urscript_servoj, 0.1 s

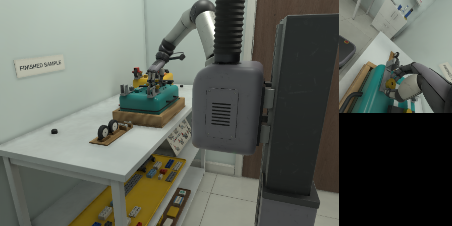R joints 157 30 -37 82 27 -78 -122, 406 -404 925, 1 0 -100, 38 93 0, 27, tips 13 19 104, 20 58 105, 5 59 105, -8 36 47. Torso joints 637. Base. Camera -30 613 1153, 33 -89 -31, -94 -34 -1
servoj([2.7420, 0.5229, -0.6481, 1.4367, 0.4682, -1.3620, -2.1374])
rq_move(169)
set_thumb([0.013, 0.019, 0.104])
set_index([0.020, 0.058, 0.105])
set_middle([0.005, 0.059, 0.105])
set_ring([-0.008, 0.036, 0.047])
set_torso([0.637])
set_base([0.000, 0.000, 0.0000])

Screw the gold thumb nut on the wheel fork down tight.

servoj([2.5809, 0.5785, -0.4842, 1.2051, 0.2612, -1.6553, -2.4434])
rq_move(152)
set_thumb([0.014, 0.016, 0.104])
set_index([0.020, 0.061, 0.105])
set_middle([0.005, 0.062, 0.105])
set_ring([-0.008, 0.034, 0.052])
set_base([0.000, 0.000, -0.0003])
